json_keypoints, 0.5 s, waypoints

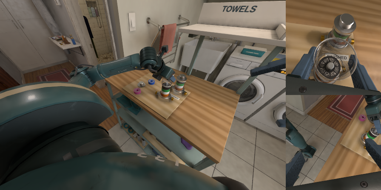R 381 -44 306, -26 74 -62, 77 55 34, 110. L 516 252 160, 73 -11 -68, -15 -99 0, 57. Base. Camera 91 56 438, 55 49 -68, 67 -74 0
{"right": {"points": [411.3, -132.5, 380.0, 330.7, -79.1, 283.7, 430.3, -8.0, 327.6]}, "left": {"points": [428.9, 265.0, 241.1, 510.1, 213.5, 159.7, 521.7, 289.7, 159.6]}, "base": [0.0, 0.0, 0.000]}

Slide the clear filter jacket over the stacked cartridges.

{"right": {"points": [411.2, -132.7, 380.0, 330.7, -79.3, 283.7, 430.2, -8.1, 327.6]}, "left": {"points": [429.1, 265.0, 195.3, 510.6, 215.0, 113.9, 521.7, 288.3, 113.7]}}
